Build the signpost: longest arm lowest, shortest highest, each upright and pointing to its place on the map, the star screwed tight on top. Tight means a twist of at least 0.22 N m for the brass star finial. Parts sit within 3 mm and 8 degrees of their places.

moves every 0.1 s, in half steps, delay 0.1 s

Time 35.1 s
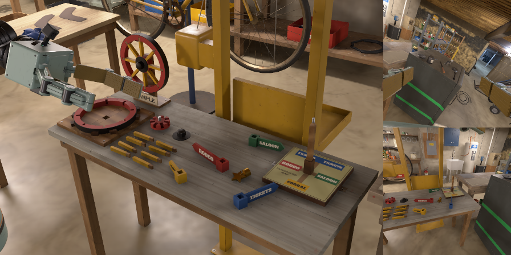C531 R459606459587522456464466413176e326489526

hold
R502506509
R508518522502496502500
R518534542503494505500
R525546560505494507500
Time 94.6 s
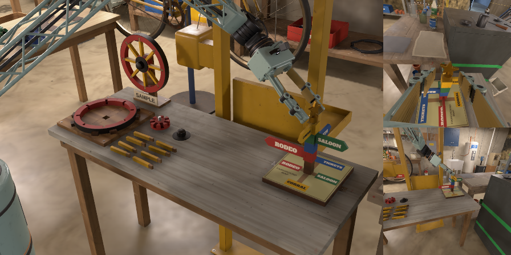C531 R583679565552562441426498432068e452559574

R504486493529468530500
R504484493525472529500
R505490495521472527500
R503492495519474526500
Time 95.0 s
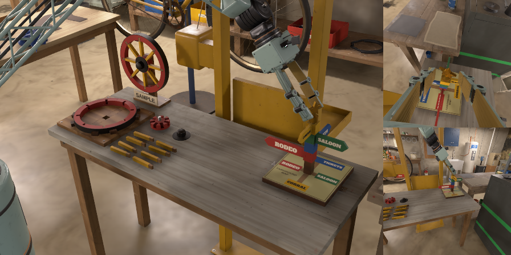C531 R583677564548581466444498417068e448546558

R503492495517474526500
R507494495515474527500
R507494495514472531500
R507494497515470536500
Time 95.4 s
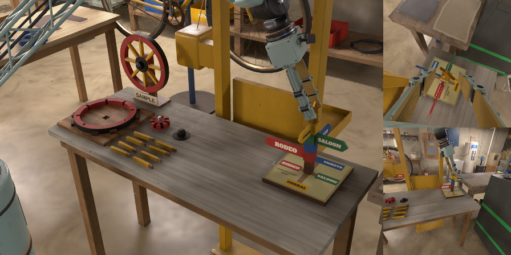C531 R584675563536592483461498408068e451546549

R507496497515468538500
R508498500511468535500
R508500500508472532500
R506500501506476530500
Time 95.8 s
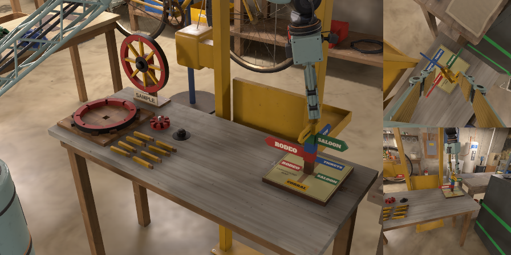C531 R585674562514599497483499401068e462559542

R502502500504484519500
hold
R498498500
hold
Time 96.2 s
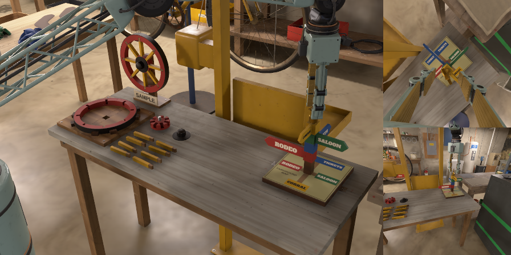C531 R586673562500600500496500400068e471573541

R500504500500500500460
R500500502500500500460
R500500502500500500460
R500500502500500502460
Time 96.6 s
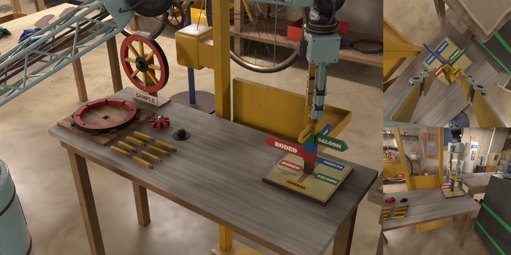C531 R586674562500600500495500400056e471573541

R498500500500506500460
R500502500500534500465
R500498502500566500500
R500500500500582500500
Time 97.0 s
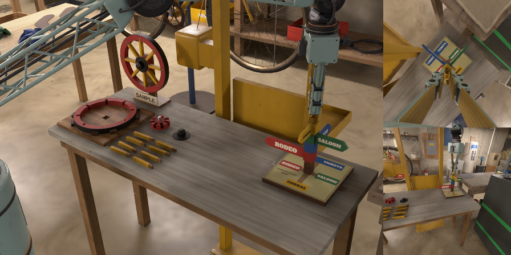C531 R586674562500600500485500401008e471573541

R500500500500584500500
R500500500500582500500
R500500500500582500500
R500500500500582500500
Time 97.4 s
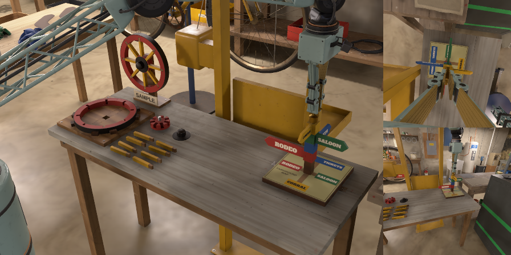C531 R586674562500600500431500428007e471573541

R500500500500582500500
R498500500500582500500
R498500500500584500500
R498500498500584500500
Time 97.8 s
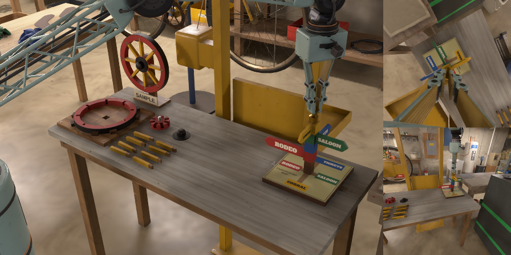C531 R586674563500600500402500481007e471573541

R498500498500582500500
R498500500500582500500
R498500500500582500500
R496500499500582500500
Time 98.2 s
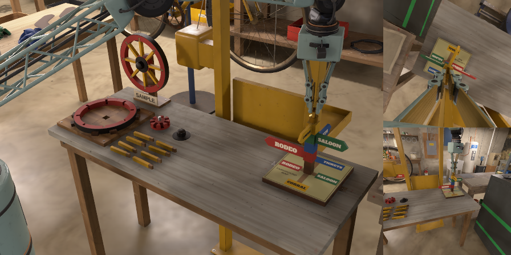C531 R586674563500600500409500542007e471573541

R496500499500582500500
R496500499500582500500
R496500499500582500500
R496500499500584500500
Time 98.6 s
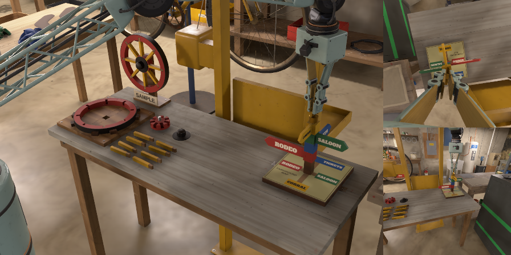C531 R586674562500600500451500587007e471573541

R496500499500584500500
R496500499500582500500
R496500501500582500500
R496500501500582500500
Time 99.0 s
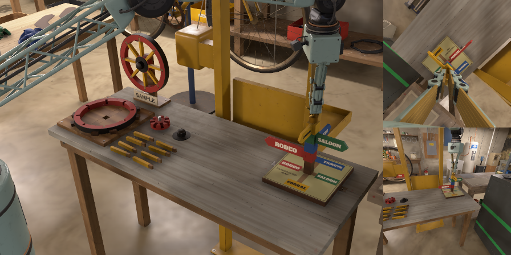C531 R586674562500600500511500599007e471573541

R496500501500582500500
R496500501500582500500
R496500501500582500500
R495500503500584500500
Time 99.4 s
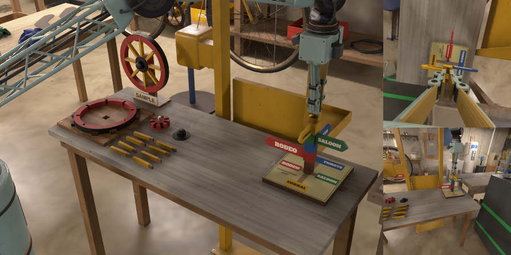C531 R586674562500600500567500574007e471573541

R495500503500584500500
R497500504500582500500
R497500504500582500500
R497500504500582500500
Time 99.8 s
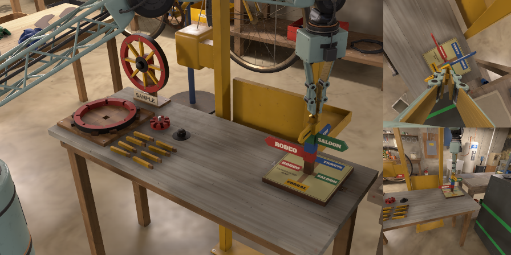C531 R586674562500600500598500521007e471573541

R497500504500582500500
R497500504500582500500
R499500504500582500500
R499502504500582500500
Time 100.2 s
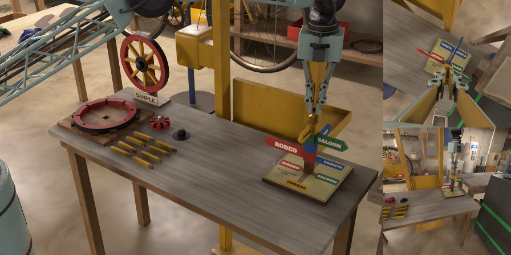C531 R586674562500600500592500460007e471573541

R499502504500582500500
R499502504500582500500
R499502504500564500540
R500500502500532500540
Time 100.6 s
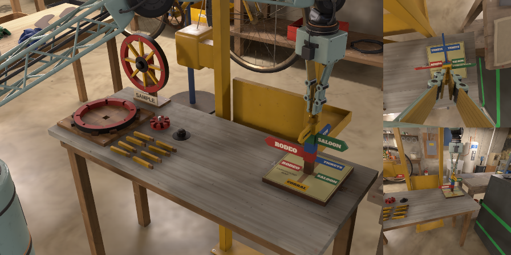C531 R586674562500600500552500414007e471573541

R500500502500508500540
R500500500500500500540
R500500500500498500527
hold
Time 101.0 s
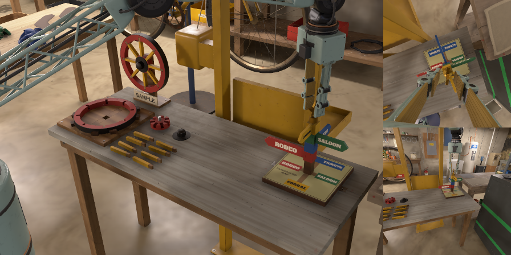C531 R586674562500600500539500408056e471573541

R500500500
hold
R500500500500482500500
R500500500500448500500
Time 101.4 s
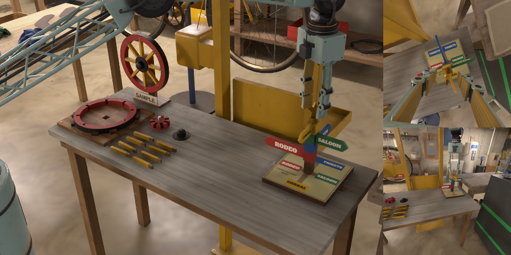C531 R586674562500600500544500410061e471573541

R500500500500424500500
R500500500500418500500
R500500500500418500500
R500500500500418500500
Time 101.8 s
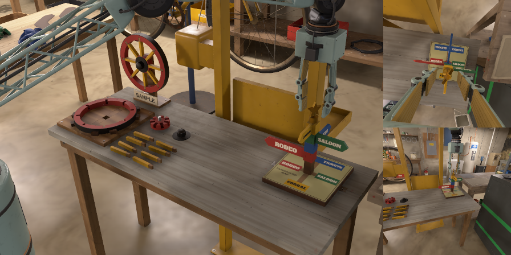C531 R586674562500600500582500443061e471573541

R500500500500418500500
R500500500500418500500
R500500500500418500500
R500500500500418500500
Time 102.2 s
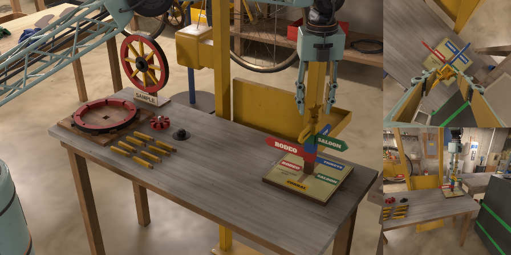C531 R586674562500600500600500510061e471573541

R500500500500418500500
R500500500500418500500
R500502500500418500500
R500500500500418500500
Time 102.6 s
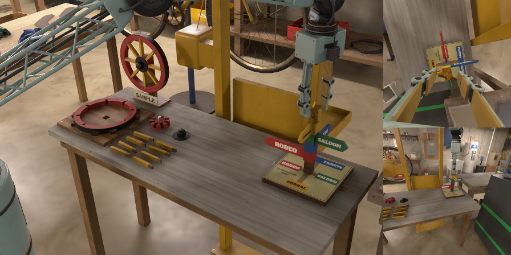C531 R586674562500600500580500560061e471573541

R500500500500418500500
R500500500500418500500
R500500500500418500500
R500500500498418500500
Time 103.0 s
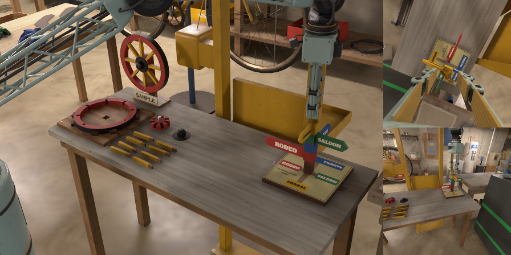C531 R586674562500600500523500597061e470572541

R500500500498418500500
R500500500500418500500
R500500500500418500500
R500500500500418500500
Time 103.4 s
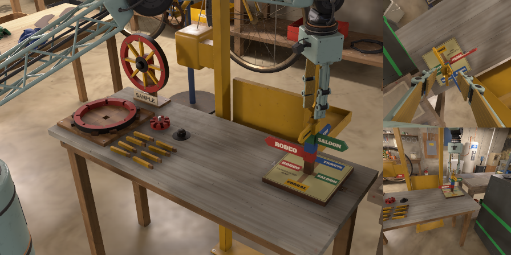C531 R586674562501600500462500592061e470572541

R500498500500418500500
R500500500500418500500
R500500500500418500500
R500500500500418500500
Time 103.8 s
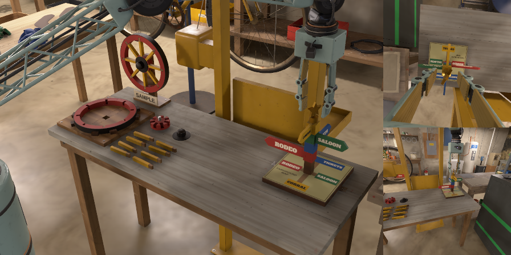C531 R586674562500600500415500553061e470572541

R500500500500418500500
R500500500500418500500
R500500500500418500500
R500500500500418500500
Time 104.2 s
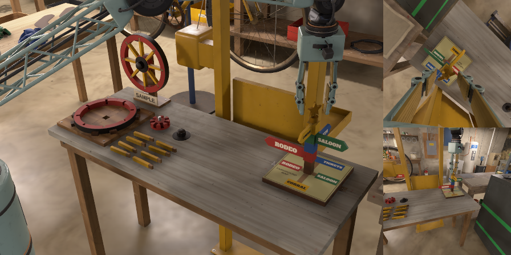C531 R586674562500600501400500494061e470572541

R500500500500418500500
R500500500500418500500
R500500500500418500500
R500500500500418500500
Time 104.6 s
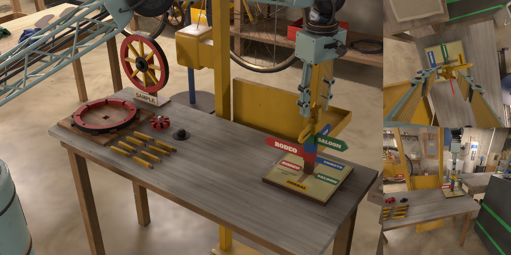C531 R586674562500600501418500443061e471573541

R500502500500418500500
R500500500500418500500
R500500500500418500500
R500500500500424500500
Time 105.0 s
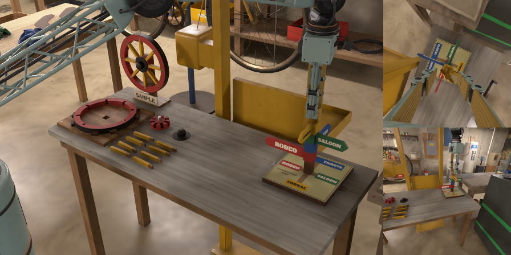C531 R586674562500600501474500403061e471573541

R500500500500452500500
hold
R500500500500498500500
R500500500500500500460
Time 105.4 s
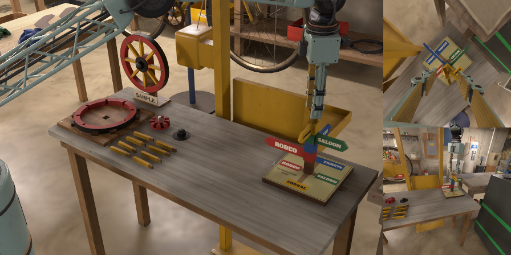C531 R586674562500600500495500400061e471573541

R500500500500500500460
R500500500500502500460
R500500500500502500460
R500500500500500500467
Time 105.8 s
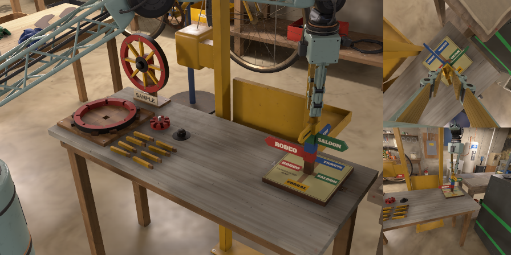C531 R586674562499600500495500400026e471573541

hold
hold
hold
hold
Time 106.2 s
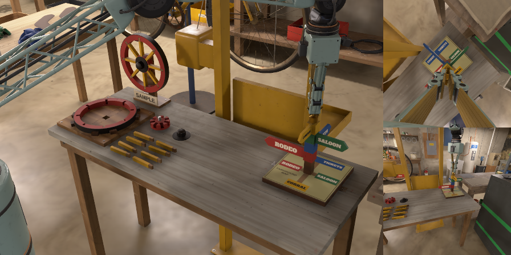C531 R586674562499600500495500400007e471573541

hold
R500500500500534500500
R500500500500568500500
R500500500500582500500
R500500500500582500500
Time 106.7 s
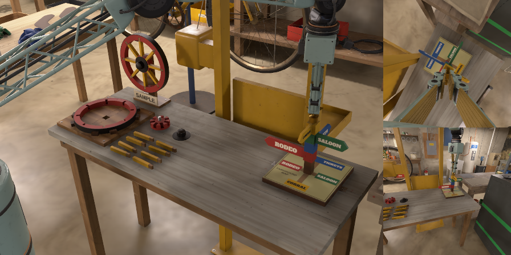C531 R586674562500600500456500410007e471573541

R500500500500584500500
R500500500500584500500
R500500500500582500500
R500500500500582500500
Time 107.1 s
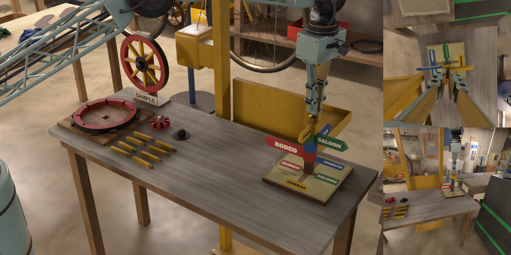C531 R586674563500600501412500453007e471573541

R498500500500582500500
R498500500500582500500
R498500500500582500500
R498500500500582500500
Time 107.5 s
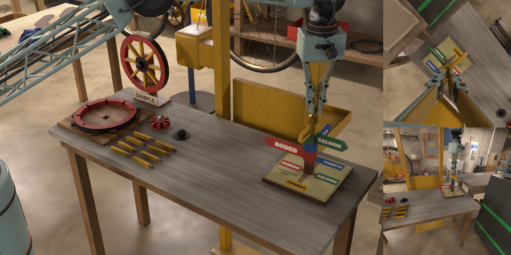C531 R586674563500600501401500513007e471573541

R498500500500582500500
R498500500500582500500
R496500499500582500500
R496500499500582500500
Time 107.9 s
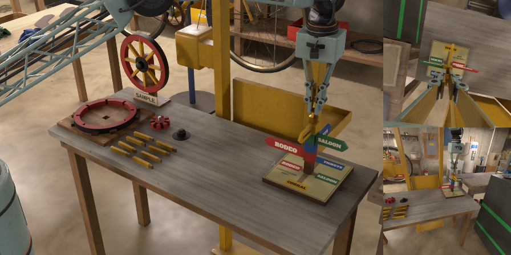C531 R586674562501600500427500568007e470572541

R496500499500584500500
R496500499500584502500
R496500499500582500500
R496500499500582500500
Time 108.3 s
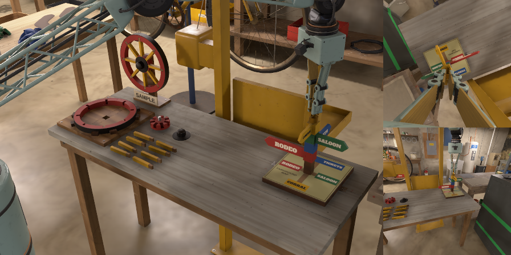C531 R586674562501600500480500598007e470573541

R496500501500582500500
R496500501500582500500
R496500501502582500500
R496500501502584500500
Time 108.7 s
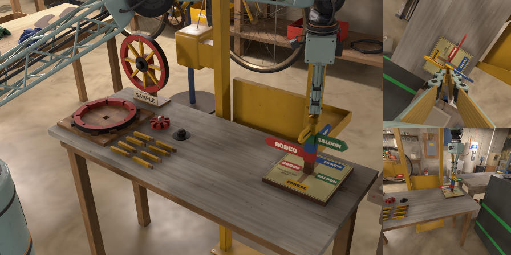C531 R586674562501600499534500594007e471573541

R496500501500582500500
R496500501500582502500
R496500501500582500500
R495500503500582500500
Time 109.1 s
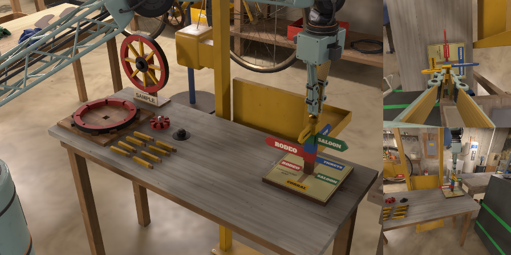C531 R586674562500600499582500557007e471573541

R497500504500582500500
R497500504502582500500
R497500504502582500500
R497500504502582500500
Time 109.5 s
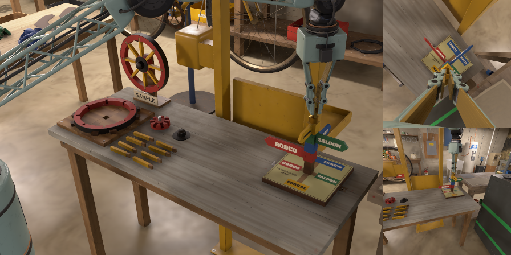C531 R586674562500600499600500498007e471573541

R497500504502584500500
R499500504502582500500
R499500504502582500500
R499500504500582500500
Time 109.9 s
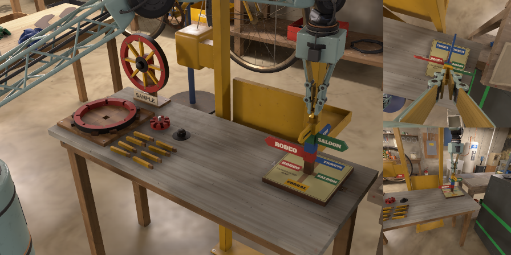C531 R586674562500600499575500434007e471574541

R499500504500582500500
R500500502500564500540
R500500502500532500540
R500500502500508498540
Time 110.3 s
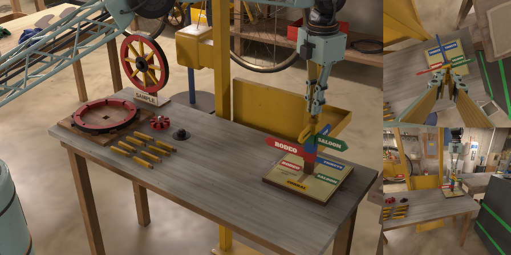C531 R586674562499600500540500408009e471574541

R500502502500500498540
R500498500500498500533
hold
hold
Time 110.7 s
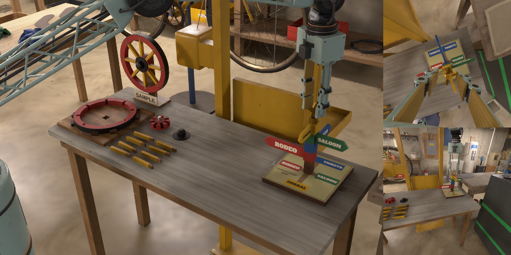C531 R586674563500600500539500408058e471573541

hold
R500500500500482500500
R500502500500448500500
R500500500500424500500
